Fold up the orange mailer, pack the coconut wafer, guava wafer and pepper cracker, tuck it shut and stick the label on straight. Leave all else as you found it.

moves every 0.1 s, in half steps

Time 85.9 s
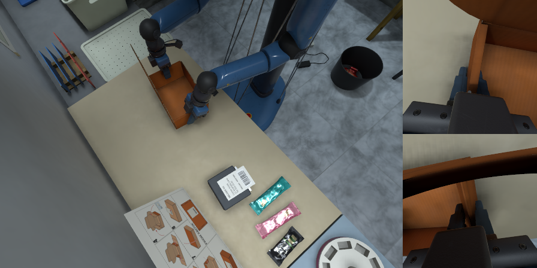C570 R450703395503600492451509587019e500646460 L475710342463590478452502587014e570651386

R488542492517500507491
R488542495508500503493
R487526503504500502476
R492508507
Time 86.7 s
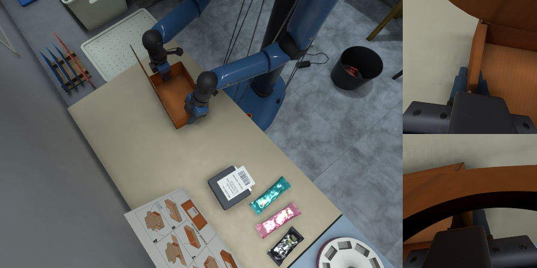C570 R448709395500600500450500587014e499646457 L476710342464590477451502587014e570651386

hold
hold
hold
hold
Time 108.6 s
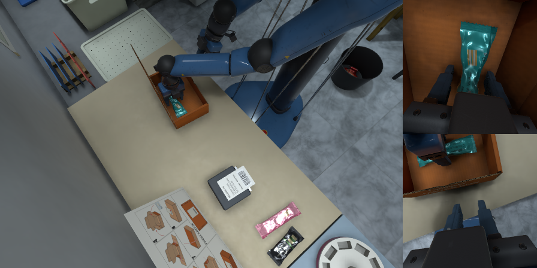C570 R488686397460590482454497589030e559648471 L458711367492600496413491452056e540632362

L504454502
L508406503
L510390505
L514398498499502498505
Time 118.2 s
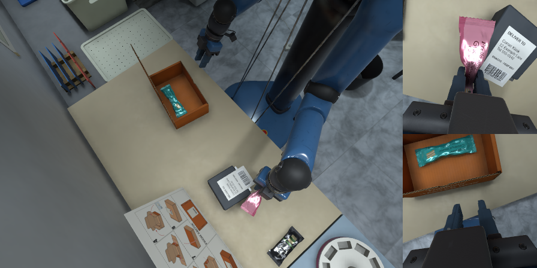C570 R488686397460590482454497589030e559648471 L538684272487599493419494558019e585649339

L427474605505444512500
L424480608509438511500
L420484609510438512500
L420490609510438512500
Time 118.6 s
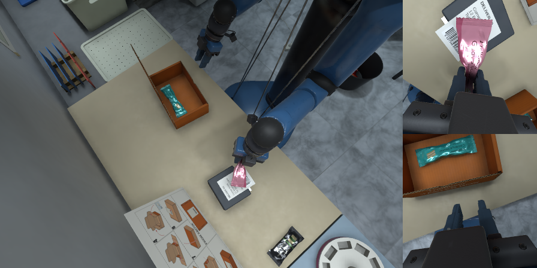C570 R488686397460590482454497589030e559648471 L522680295483598491402484516019e588650349

L423492609511436509500
L421492608511436509500
L421494608512438511500
L421498608511442509500
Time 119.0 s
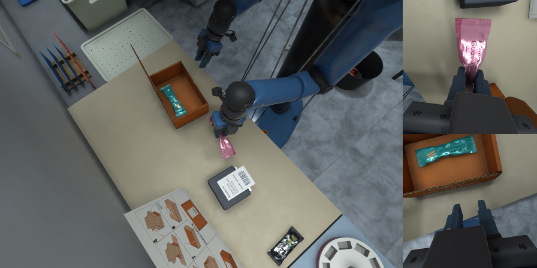C570 R488686397460590482454497589030e559648471 L505679319481598490408479468019e586650352

L423500609510456502500
L424500611510476496500
L425504612509490492500
L427506614508498488500
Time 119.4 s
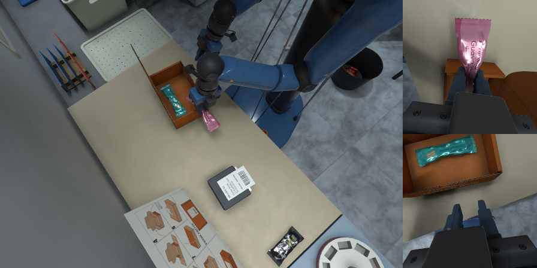C570 R488686397460590482454497589030e559648471 L489680344487599493413485452019e574648354

L427506614509500486500
L428508613509500486500
L428508613508500488500
L433506606508500488500
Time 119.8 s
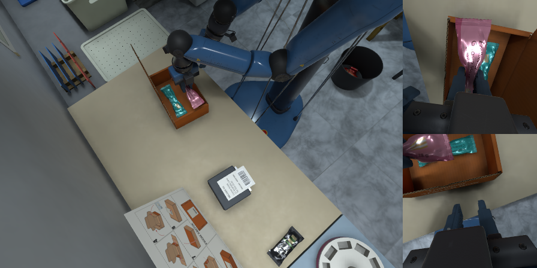C570 R488686397460590482454497589030e559648471 L474682368498600498412497452019e555642360

L457502566
L486498523
L500498503
hold
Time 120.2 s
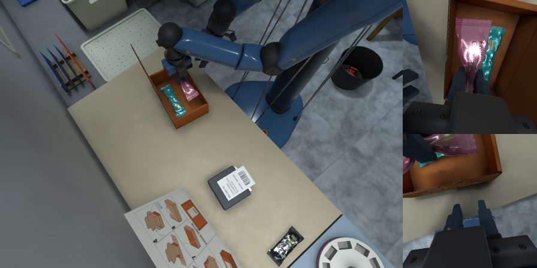C570 R488686397460590482454497589030e559648471 L470682374500600500412500452019e548638363

hold
hold
L497500500
L497502500
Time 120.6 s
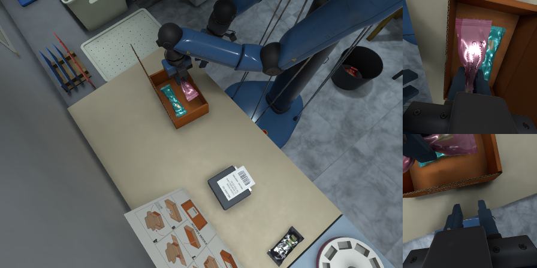C570 R488686397460590482454497589030e559648471 L470682374500600500412500452019e548638363

hold
hold
L500498500
hold
hold
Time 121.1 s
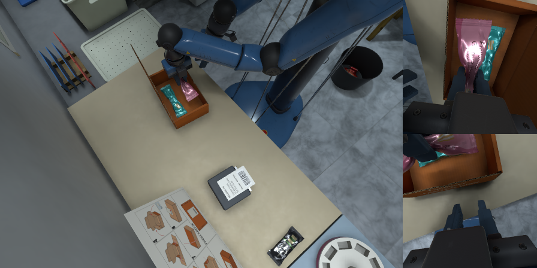C570 R488686397460590482454497589030e559648471 L470682374500600500412500452019e548638363

hold
hold
hold
L500548500
L500598500
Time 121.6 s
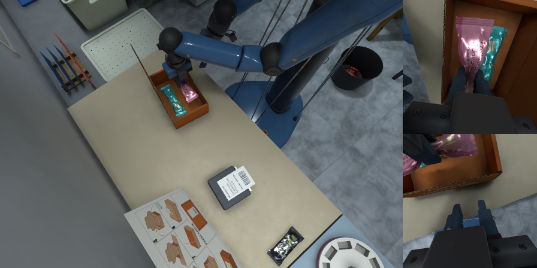C570 R488686397460590482454497589030e559647471 L470690374500600500412500452019e549638363

L502616499
L500608500
L500580500
L500548500500500500534
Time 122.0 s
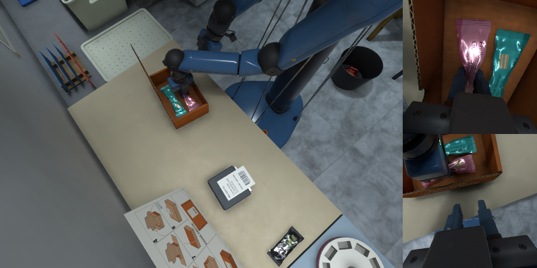C570 R488686397460590482454497589030e559648471 L470710374500600500412500452019e548638363

L500522500
hold
hold
hold
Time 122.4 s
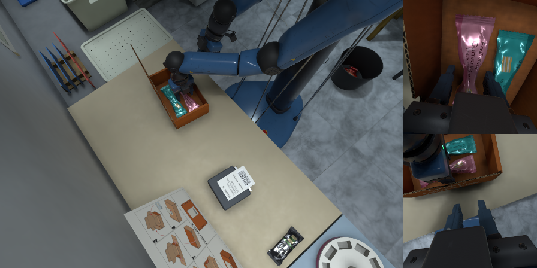C570 R488686397460590482454497589030e559647471 L470712374500600500412500452052e547637363

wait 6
L503498500
hold
L500500500
hold
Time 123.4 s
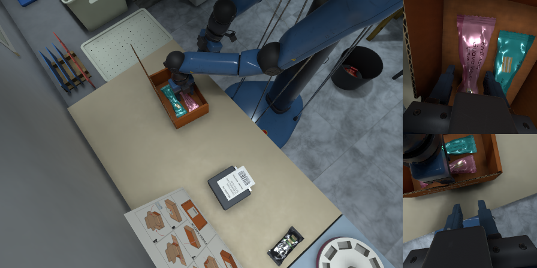C570 R488686397460590482454497589030e559648471 L470711374500600500412500452053e548638363

L500492500
L500452500
L500408500
L501388502
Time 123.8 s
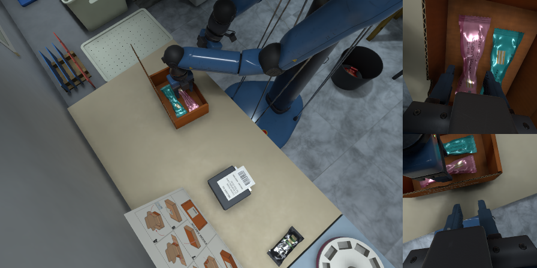C570 R488686397460590482454497589030e559647471 L470701374500600500412500452053e549638362

L506396492500502500526
L532440451500514500500
L558486408500526500500
L572508387500532500500
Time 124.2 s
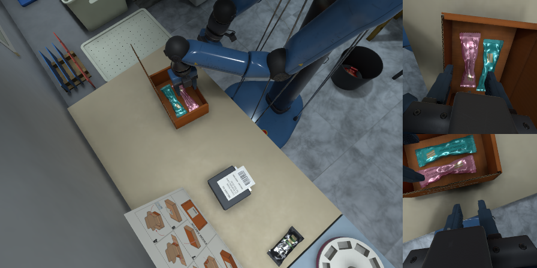C570 R488686397460590482454497589030e559648471 L476687363499600500408499461065e556642358

L574510383497532500500
L574508383497532500500
L572506385497532500500
L571506386497532500500
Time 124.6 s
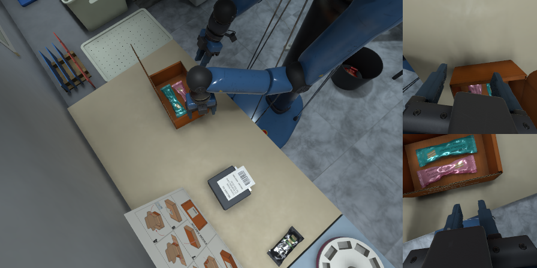C570 R488686397460590482454497589030e559647471 L492689338498600499401498484079e570647352

L572504385499530498500
L571502383499528498500
L569500382499526498500
L569496382499526498500
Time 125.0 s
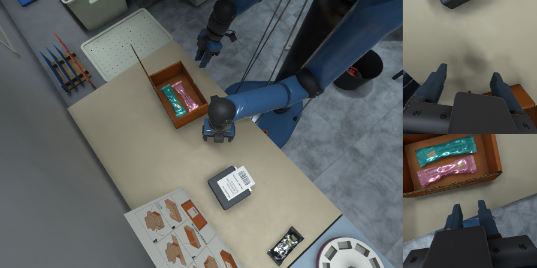C570 R488686397460590482454497589030e559647471 L507689312498600500400498506079e578649347

L569496382499526498500
L568496383500526497500
L568496383499526496500
L568498380497528497500
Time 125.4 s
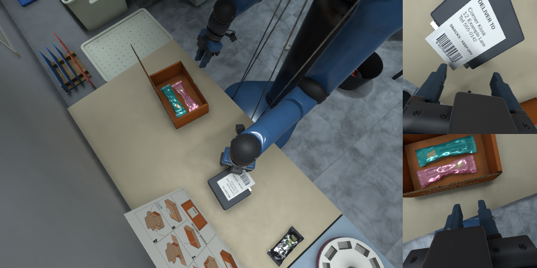C570 R488686397460590482454497589030e559647471 L522688287499600501403499526079e579648340

L569500382499528498500
L571506383499528498500
L574510383499528498500
L575516385499528498500
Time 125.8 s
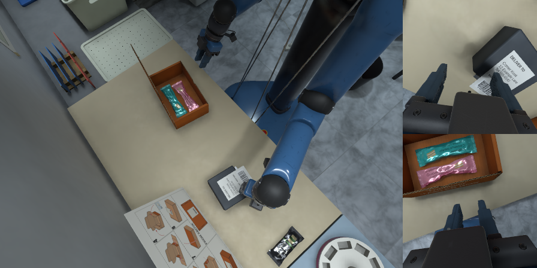C570 R488686397460590482454497589030e559647471 L537690261500600501411499546079e578645328

L575520388497528500500
L575524388497530500500
L575524388499530498500
L575524388499530498500
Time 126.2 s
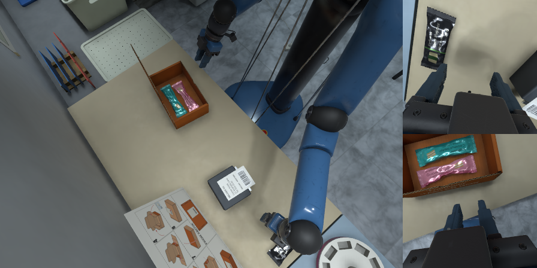C570 R488686397460590482454497589030e559647471 L553695236500600501423499564079e579638311

L571524396497528500500
L544514435497516500500
hold
hold
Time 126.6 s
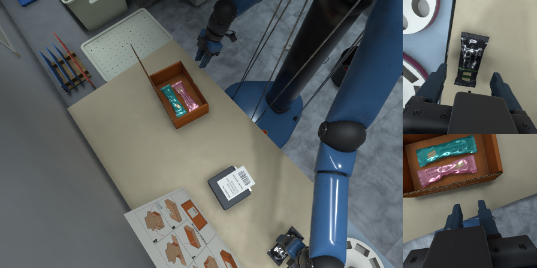C570 R488686397460590482454497589030e559647471 L563698222500600500432500574079e581630299

hold
L500500500
hold
L503526497
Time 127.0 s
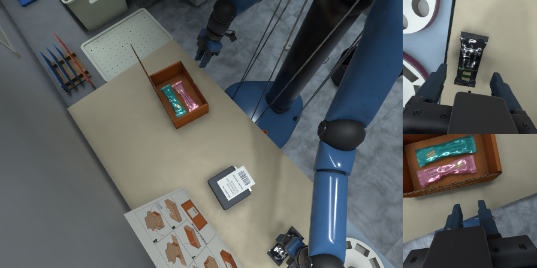C570 R488686397460590482454497589030e559647471 L563698222500600500432500574079e581630299

L506570500
L505582503
L501556502
L500526500500500500460
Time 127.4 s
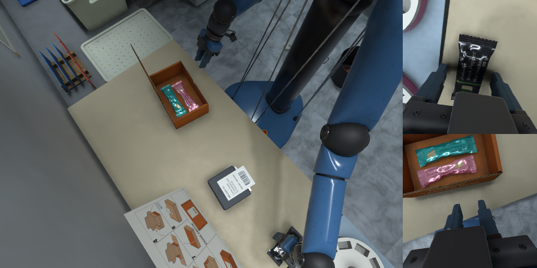C570 R488686397460590482454497589030e559647471 L564713222500600500432500574079e581626295

L500508500500500500460
L500504500500500500460
hold
hold
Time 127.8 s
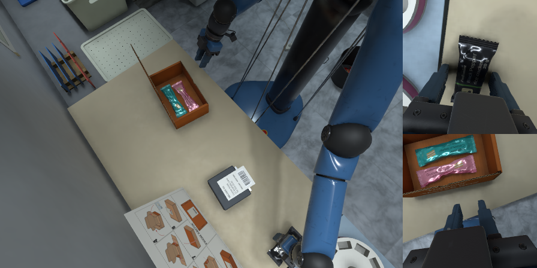C570 R488686397460590482454497589030e559647471 L563713222500600500432500574066e580625294

L501504502500500500468
hold
hold
hold
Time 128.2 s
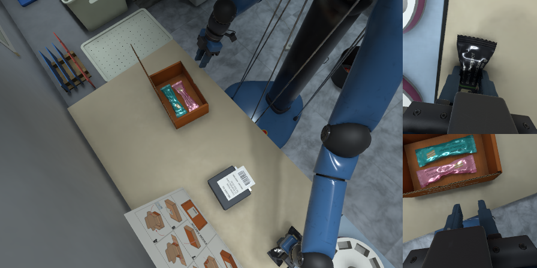C570 R488686397460590482454497589030e559647471 L563713222500600500432500574034e580626295

hold
L501500502500500500494
L501492502
L500478500
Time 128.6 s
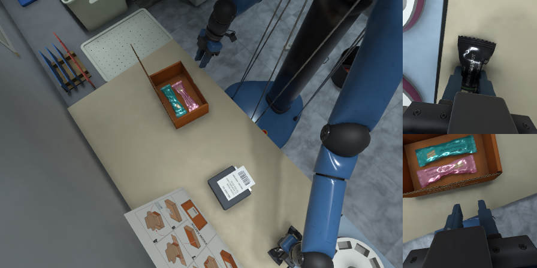C570 R488686397460590482454497589030e559648471 L564713223500600500432500574029e581627296

L499460498
L500446500
L500436500
L500448500
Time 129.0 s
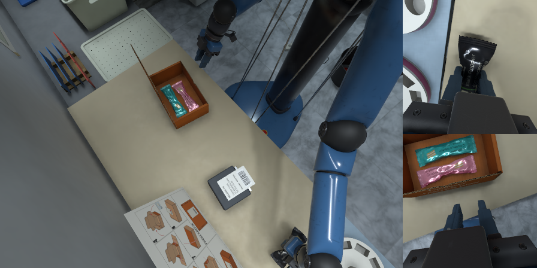C570 R488686397460590482454497589030e559648471 L564701222500600500432500574029e582630299

L501478502
L500496500
hold
hold
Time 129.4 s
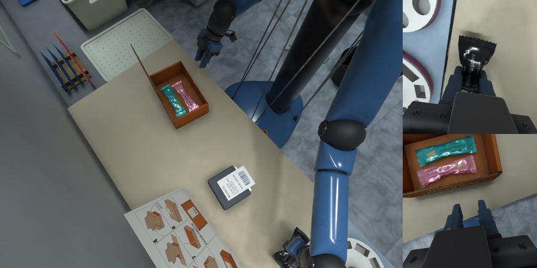C570 R488686397460590482454497589030e559648471 L564699222500600500432500574029e582630300

hold
L472486541498492507500
L446472581496484511500
L434466605496480514500
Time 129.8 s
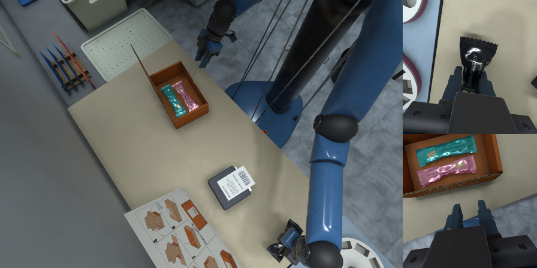C570 R488686397460590482454497589030e559648471 L558696231496600498428498569029e582637309

L428462610496480517500
L427464611496478517500
L426468610496478517500
L426472610497478515500
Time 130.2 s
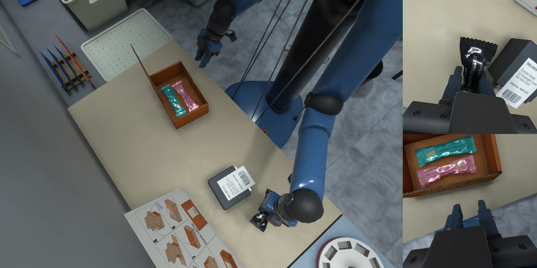C570 R488686397460590482454497589030e559648471 L542688255484598492418491557029e583646330

L424474611498478513500
L423480612501476507500
L421486611506474498500
L421490611510472494500
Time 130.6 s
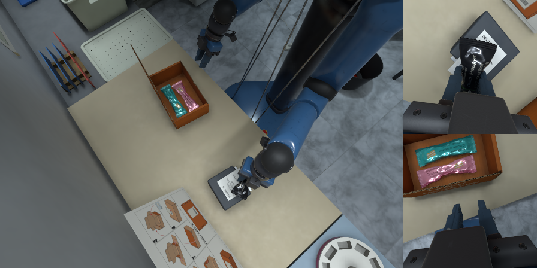C570 R488686397460590482454497589030e559648471 L525683279482598489410488541029e585649344

L418496610512472492500
L418498610511472491500
L420498609511472491500
L420498612512474492500
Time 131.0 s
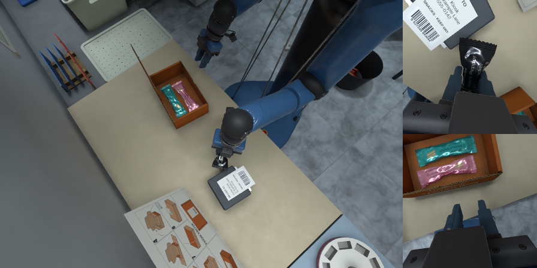C570 R488686397460590482454497589030e559648471 L508682303491599493402492520029e578649346

L420498612511474491500
L421498613509470492500
L422498615507466496500
L425498615506464498500
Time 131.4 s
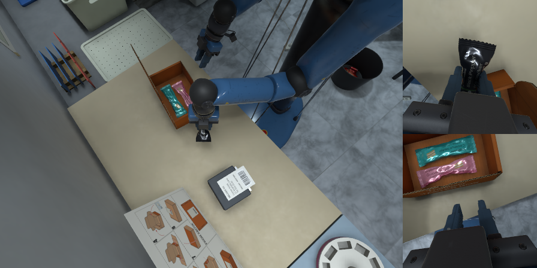C570 R488686397460590482454497589030e559648471 L491682328497600498400497498029e567646349

L425498615504464499500
L425500615503462500500
L426500617502462499500
L428498618502462499500
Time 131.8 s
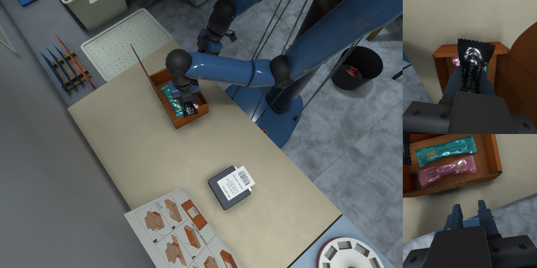C570 R488686397460590482454497589030e559648471 L475682353499600499405499470029e553641355

L428498615503462500500
L449500581503474500500
L479498534501488502500
L498498507
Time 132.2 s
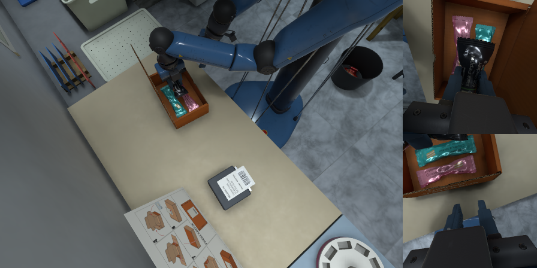C570 R488686397460590482454497589030e559648471 L464682370500600500412500452029e543635362

L502500499501500502500
L500500500
hold
hold
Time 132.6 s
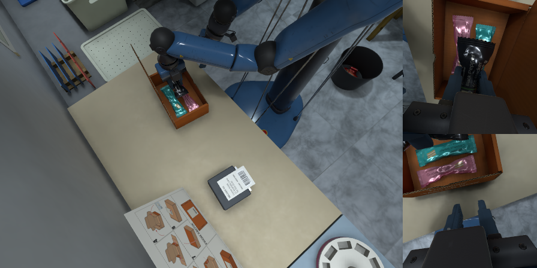C570 R488686397460590482454497589030e559648471 L465682370500600500412500452029e544635362

hold
hold
L499542498
L496584498
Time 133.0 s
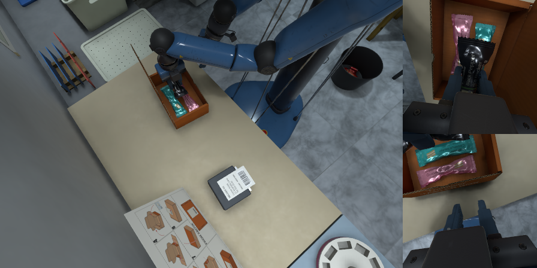C570 R488686397460590482454497589030e559647471 L464686370499600500412500452028e544635362

L496600498
L494594500500500500500
L498572501
L500544500500500500533
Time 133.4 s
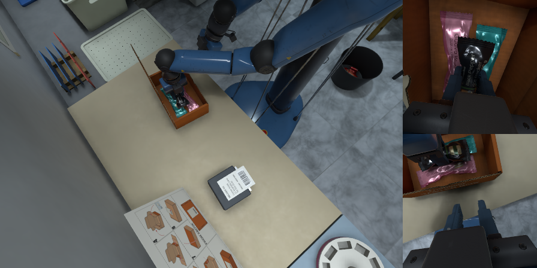C570 R488686397460590482454497589030e559648471 L464705370501600500412501452028e542634362

L500520500
hold
hold
hold
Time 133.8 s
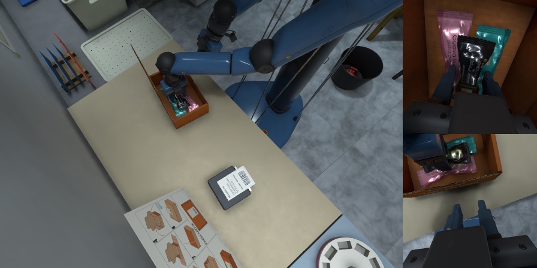C570 R488686397460590482454497589030e559647471 L464708370500600500412500452055e541633362

hold
hold
hold
hold
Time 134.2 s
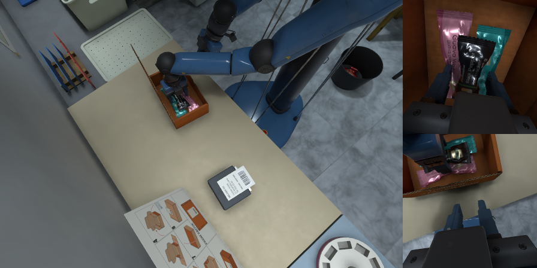C570 R488686397460590482454497589030e559648471 L463708370500600500412500452061e541633362

hold
hold
hold
hold
hold
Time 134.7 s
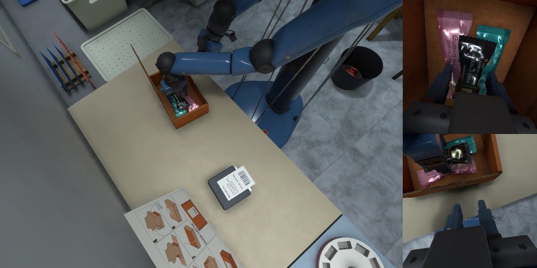C570 R488686397460590482454497589030e559648471 L464708370500600500412500452061e541633362

hold
hold
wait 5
L500460500
L500418500
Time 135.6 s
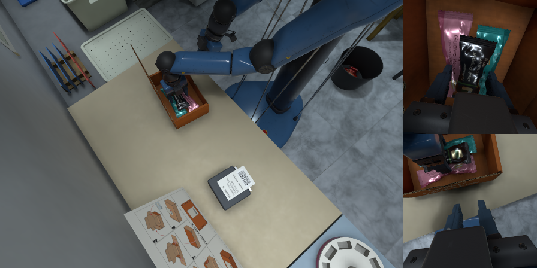C570 R488686397460590482454497589030e559648471 L463705370500600500412500452061e542634362

L500402500
L502410496500504500500
L512442474498526507500
L521474450496548514500
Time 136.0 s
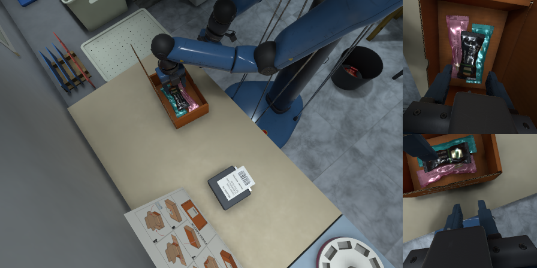C570 R488686397460590482454497589030e559647471 L464687368497600500409497459061e545636361

L526490438495558515500
L526492435495562515500
L524492437495562515500
L521490439496562517500
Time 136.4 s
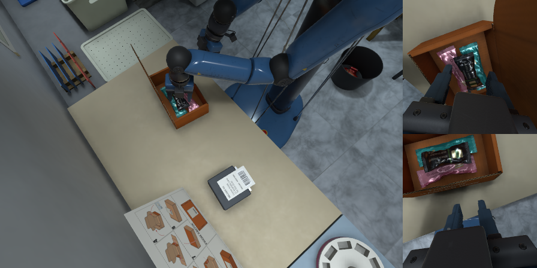C570 R488686397460590482454497589030e559647471 L470684354485599500401485505061e557643355

L520488440496560517500
L517486440495560515500
L514484440492560515500
L513484441492560515500
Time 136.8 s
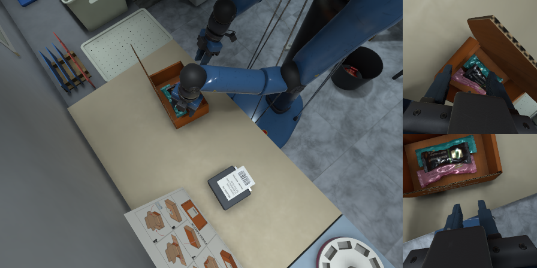C570 R488686397460590482454497589030e559647471 L473681341474596506416474549061e565645351

L511484445492560518500
L508482448490560519500
L507480447489560518500
L504478446489560518500
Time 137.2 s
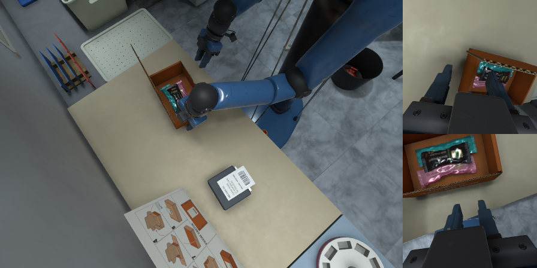C570 R488686397460590482454497589030e559647471 L475677328465593514451469582061e567646346

L502476448489560518500
L501478449489560518500
L496478450489560518500
L492478451489560518500
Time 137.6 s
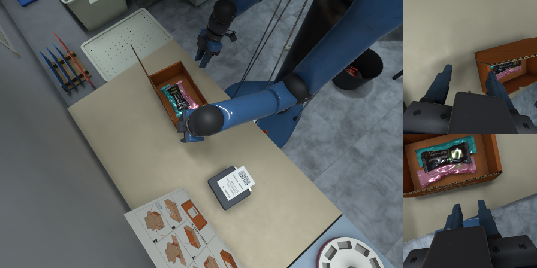C570 R488686397460590482454497589030e559648471 L475672317461589524497473596061e565644340

L486478454489560518500
L483478456489560518500
L476478457493560519500
L469478455494558521500
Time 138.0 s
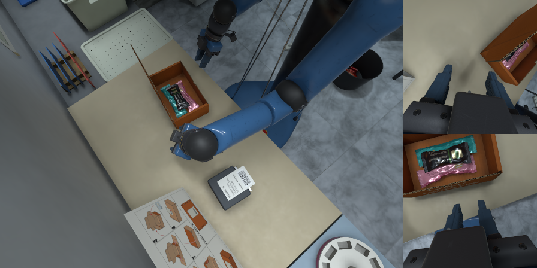C570 R488686397460590482454497589030e559647471 L471668307463586536544482588061e557638330

L459478456496558522500
L455480460498558523500
L453482464499554520500
L453484470497548518500
